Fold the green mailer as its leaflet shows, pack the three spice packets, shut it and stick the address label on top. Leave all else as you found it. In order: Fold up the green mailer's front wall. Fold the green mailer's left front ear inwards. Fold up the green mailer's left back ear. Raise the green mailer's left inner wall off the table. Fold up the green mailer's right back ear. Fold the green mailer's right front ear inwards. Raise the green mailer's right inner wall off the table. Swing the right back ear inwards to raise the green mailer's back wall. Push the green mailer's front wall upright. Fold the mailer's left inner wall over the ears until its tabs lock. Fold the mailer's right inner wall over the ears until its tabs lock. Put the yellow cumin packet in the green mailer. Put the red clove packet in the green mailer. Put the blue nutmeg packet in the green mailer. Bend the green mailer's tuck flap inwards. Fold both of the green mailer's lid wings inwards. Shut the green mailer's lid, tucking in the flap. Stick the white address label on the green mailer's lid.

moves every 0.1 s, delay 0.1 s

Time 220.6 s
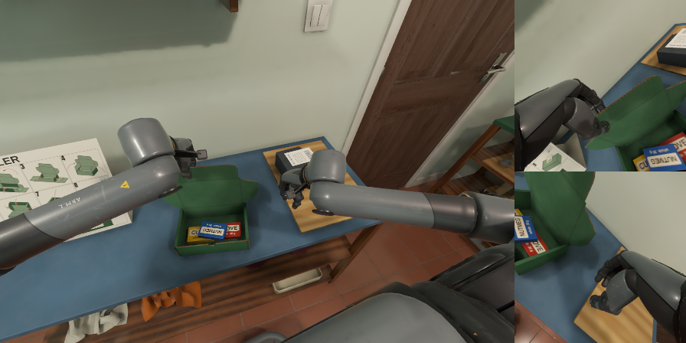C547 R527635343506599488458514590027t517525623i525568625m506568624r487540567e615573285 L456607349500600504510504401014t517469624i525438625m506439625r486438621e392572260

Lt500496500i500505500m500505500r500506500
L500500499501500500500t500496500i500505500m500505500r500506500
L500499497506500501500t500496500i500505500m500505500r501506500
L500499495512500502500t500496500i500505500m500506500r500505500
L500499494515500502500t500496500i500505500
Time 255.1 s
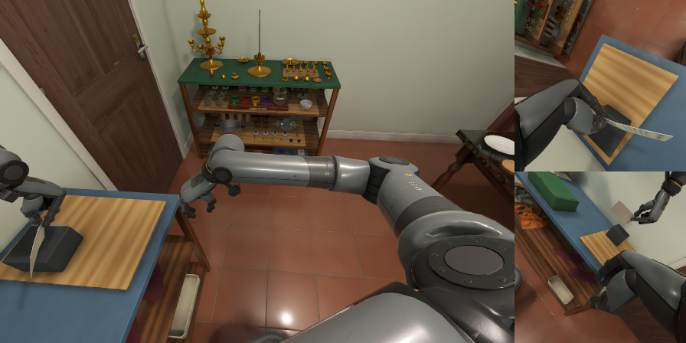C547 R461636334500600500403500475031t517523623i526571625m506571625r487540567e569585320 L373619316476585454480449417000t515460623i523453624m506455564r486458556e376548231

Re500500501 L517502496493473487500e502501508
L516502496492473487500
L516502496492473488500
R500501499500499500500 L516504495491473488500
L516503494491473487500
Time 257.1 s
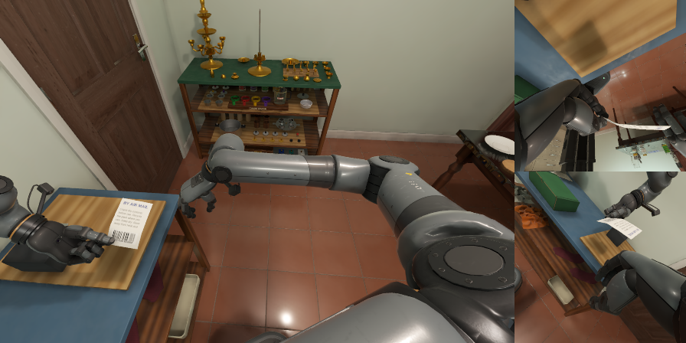C547 R461635334500600500403500474031t517523623i526571625m506571625r487540567e569584320 L416623305600503508501405531000t515460623i524453624m506455564r486457556e376553228

L521503492477483489500
L521503492476485488500
L521503492475486488500t508485495
L521502493474487487500e500511494
L522502493474487487500e500518489
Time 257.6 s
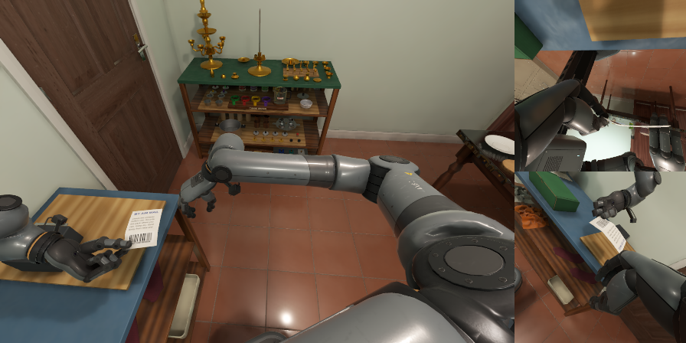C547 R461636334500600500403500474031t517523623i526571625m506571625r487540567e569584320 L428624301592493538468432566000t516460623i524452624m506455564r486457556e375557225

L522502492475487488500e501522485
L522502492475487487500e502522484
L518501494478489489500e502517485
L510501496487494494500e501509490
L503500499
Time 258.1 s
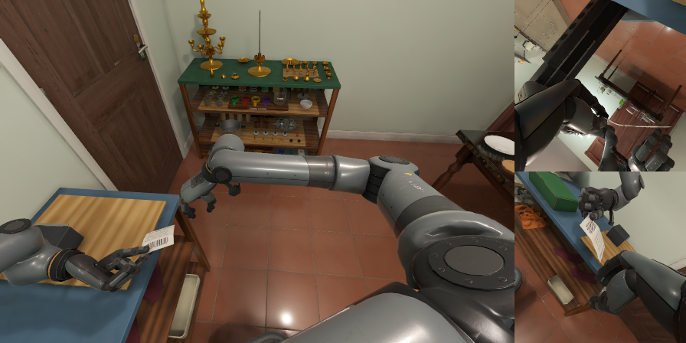C547 R461636334500600500403500474031t517523623i526571625m506571625r487540567e569584320 L437625299582495558444470577000t516460623i524452624m506455564r486457556e376566218

hold
hold
B500500501
B500500506
B500500516
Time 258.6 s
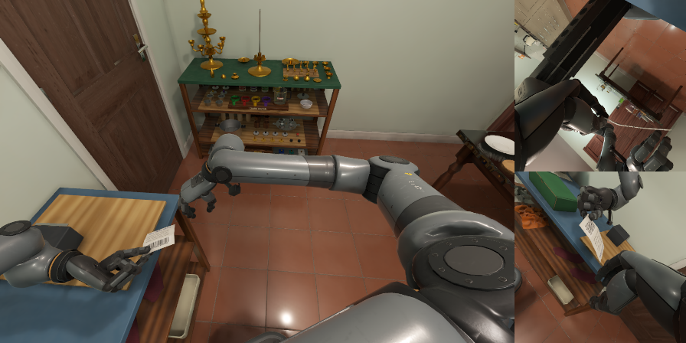C547 R460636334500600500403500474031t517523623i526571625m506571625r487540567e569584320 L437625299582495558444470577000t516460623i524452624m506455564r486457556e376566218

B500500528
R499500499 L498500499 B500500538
B500500546
R499500499 B500500554
R499500499 L500500499 B500500562
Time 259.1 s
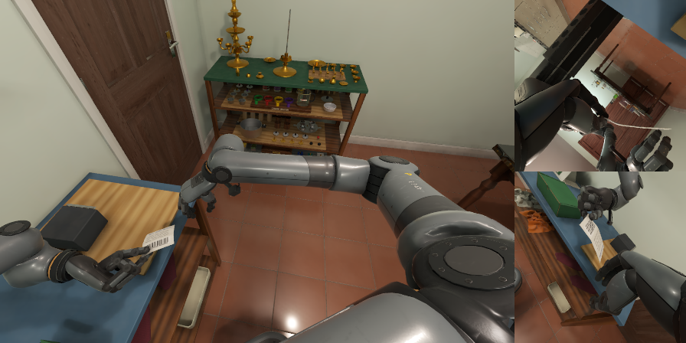C547 R460636334500600500403500474031t517523623i526571625m506571625r487540567e569584320 L437625299582495558444470577000t516460623i524452624m506455564r486457556e376566218

B500500568
B500500573
B500500577
B500500581
B500500582
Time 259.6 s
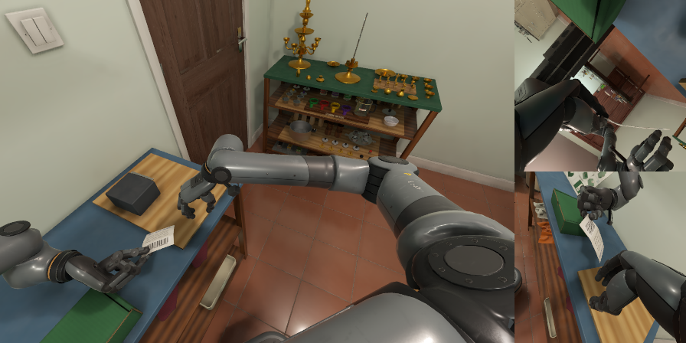C547 R460636333500600500403500474031t517523623i526571625m506571625r487540567e569584320 L437625299582495558444470577000t516460623i524452624m506455564r486457556e376566218

Lt509485494i499514493 B500500582
B500500581
B500500578
B500500575
B500500569
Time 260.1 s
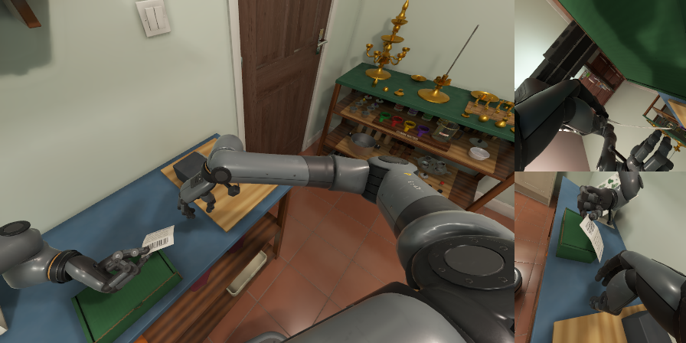C547 R460636333500600500403500474031t517523623i526571625m506571625r487540567e569584320 L437625299582495558444470577000t516460623i524452624m506455564r486457556e376566218

B500500563
B500500556
B500500547
B500500538
R501500501 B500500529
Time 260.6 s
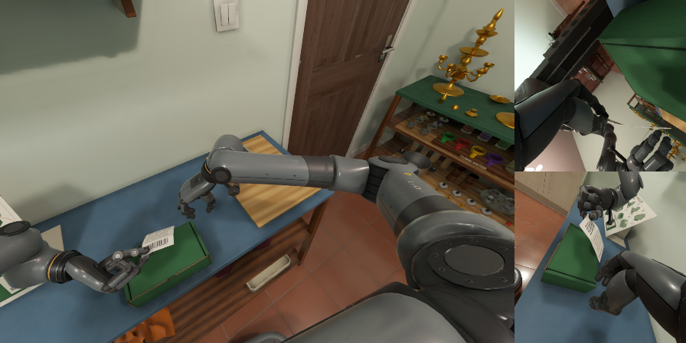C547 R460636334500600500403500474031t517523623i526571625m506571625r487540567e569584320 L437625299582495558444470577000t516460623i524452624m506455564r486457556e376566218

L501500501 B500500520
B500500509
R502500500 L502500501
hold
L501499500
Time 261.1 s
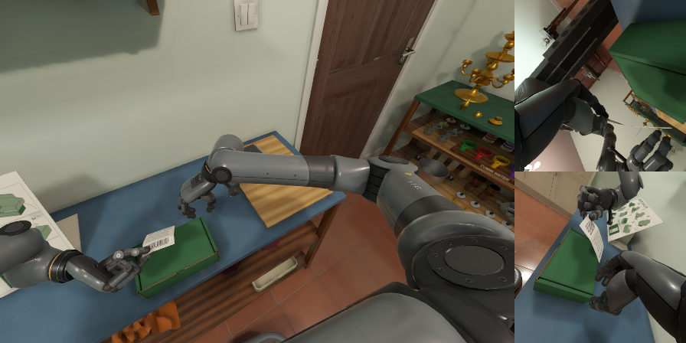C547 R461636334500600500403500474031t517523623i526571625m506571625r487540567e569584320 L437625299582495558444470577000t516460623i524452624m506455564r486457556e376566218

hold
hold
L508505502500497500500e501506498
R499500499 L517511505499495500500e503515496
R491500494 L521513506499494499500e505521495
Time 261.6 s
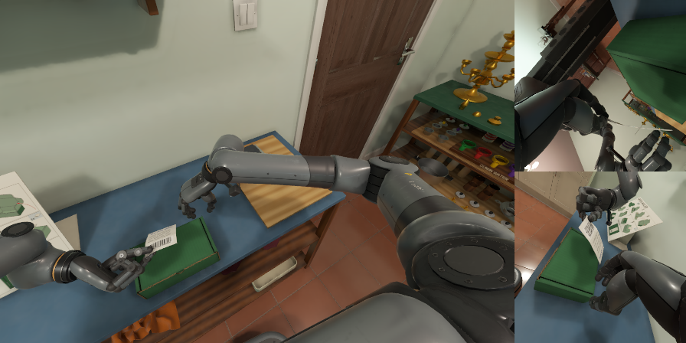C547 R460636333500600500403500474031t517523623i526571625m506571625r487540567e569584320 L441627300579496561441470575000t516460623i524452624m506455564r486457556e377569217

R481500488500501500500 L519514506499494499500e505519496
R476500485 L513518504500496500500e505517498
R477500485500501500500 L506520501501498501500e505516498
R486500491500501500500 L502514500e504511498
hold
